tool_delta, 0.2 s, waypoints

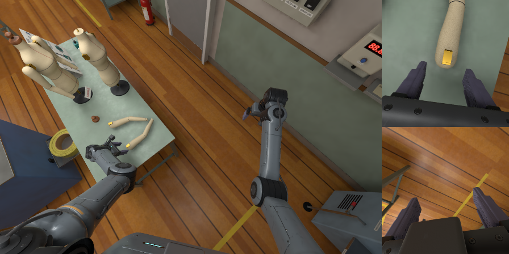R 337 711 323, 0 100 0, 98 0 -19, 94. L -457 964 224, 30 90 31, 73 0 -68, 64. Base. Camera 1050, 0 93 36, 100 0 0

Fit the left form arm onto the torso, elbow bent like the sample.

R500500500 L500500509500500500500 B500500500
